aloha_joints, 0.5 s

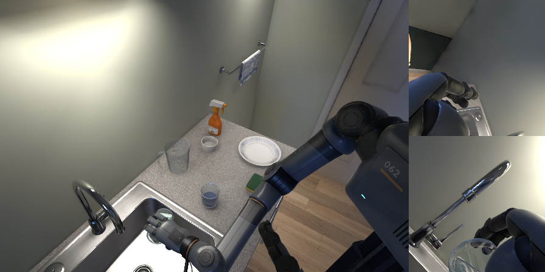R joints 26 14 -45 65 -50 -85 93, 645 -220 156, 34 -58 -74, 62 -46 64, 61, tips 18 7 124, 27 83 125, 6 85 125, -16 81 121. L joints 47 59 -4 120 -110 80 -63, 524 79 619, 33 -88 -35, -82 -45 36, 96, tips 17 13 122, 29 -106 124, 6 -107 125, -18 -107 121. Torso joints 910. Camera 583 168 910, -16 -73 -66, -98 19 3
[0.819, 1.038, -0.067, 2.099, -1.928, 1.390, -1.099, 1.00, 0.017, 0.013, 0.122, 0.029, -0.106, 0.124, 0.006, -0.107, 0.125, -0.018, -0.107, 0.121, 0.452, 0.253, -0.786, 1.127, -0.864, -1.479, 1.624, 0.63, 0.018, 0.007, 0.124, 0.027, 0.083, 0.125, 0.006, 0.085, 0.125, -0.016, 0.081, 0.121, 0.910]

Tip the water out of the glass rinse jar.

[0.818, 1.038, -0.065, 2.101, -1.928, 1.390, -1.098, 1.00, 0.017, 0.013, 0.122, 0.029, -0.106, 0.124, 0.006, -0.107, 0.125, -0.018, -0.107, 0.121, 0.510, 0.250, -0.891, 1.018, -0.934, -1.509, 1.482, 0.48, 0.019, 0.045, 0.117, 0.026, 0.062, 0.122, 0.006, 0.073, 0.123, -0.016, 0.076, 0.120, 0.910]
